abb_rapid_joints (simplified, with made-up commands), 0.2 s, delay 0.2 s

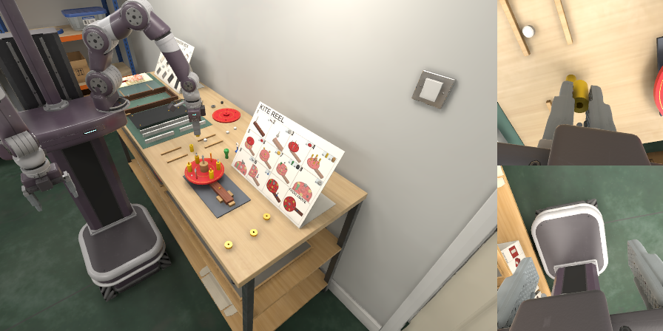R joints -17 16 34 117 0 14 18, 334 -103 100, 0 0 -100, 0 -100 0, 94. L joints 55 14 38 105 -2 23 12, 246 460 115, -1 1 -100, 90 -43 -1, 16. Torso joints 725. Base. Camera 1203 44 755, -62 46 -64, 59 81 0
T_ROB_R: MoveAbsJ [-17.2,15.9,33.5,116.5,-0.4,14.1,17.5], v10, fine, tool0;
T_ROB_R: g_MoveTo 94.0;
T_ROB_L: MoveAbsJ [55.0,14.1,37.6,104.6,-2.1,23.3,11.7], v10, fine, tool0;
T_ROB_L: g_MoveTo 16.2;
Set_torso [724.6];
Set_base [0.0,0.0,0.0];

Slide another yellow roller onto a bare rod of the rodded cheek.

T_ROB_R: MoveAbsJ [-17.2,15.9,33.5,116.5,-0.2,14.2,17.3], v10, fine, tool0;
T_ROB_L: MoveAbsJ [41.0,21.7,30.3,92.3,-0.3,35.1,7.2], v300, fine, tool0;
T_ROB_L: g_MoveTo 0.3;
Set_base [-0.1,0.0,0.0];
